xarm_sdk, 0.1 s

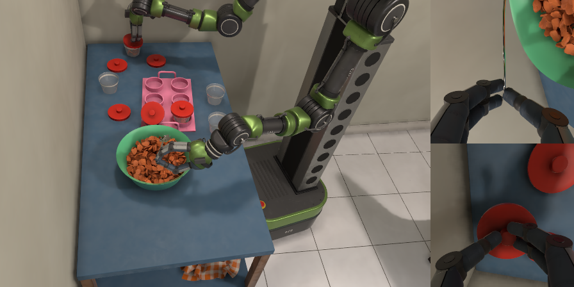R 610 -505 870, 10 -14 -99, 1 99 -13, 9, tips 0 -9 144, 12 15 145, -12 20 146. L 698 262 959, 94 -29 -19, -5 43 -90, 0, tips 0 9 144, 12 -5 146, -12 -5 146. Base. Camera 886 944 1839, -31 -59 -75, -93 35 11
right.set_servo_cartesian([609.9, -504.9, 870.5, -172.2, 6.0, -179.9])
right.set_gripper_position(64)
right.move_thumb(0.0, -9.0, 144.0)
right.move_index(11.5, 14.9, 145.4)
right.move_middle(-11.5, 20.2, 145.8)
left.set_servo_cartesian([698.3, 262.3, 958.6, -102.0, 22.9, -112.1])
left.set_gripper_position(0)
left.move_thumb(0.0, 8.5, 143.9)
left.move_index(11.5, -4.9, 145.6)
left.move_middle(-11.5, -5.5, 145.6)
base.move(0.0, 0.0, 0.0)

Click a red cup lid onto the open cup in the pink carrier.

right.set_servo_cartesian([615.4, -512.2, 870.5, -172.1, 5.9, -179.9])
right.set_gripper_position(0)
right.move_thumb(0.0, 7.2, 136.5)
right.move_index(11.5, 1.4, 140.3)
right.move_middle(-11.5, 1.4, 138.7)
left.set_servo_cartesian([698.6, 262.2, 958.5, -102.1, 22.7, -112.1])
left.move_thumb(0.0, -16.3, 129.0)
left.move_index(11.5, 15.5, 134.2)
left.move_middle(-11.5, 19.5, 130.6)
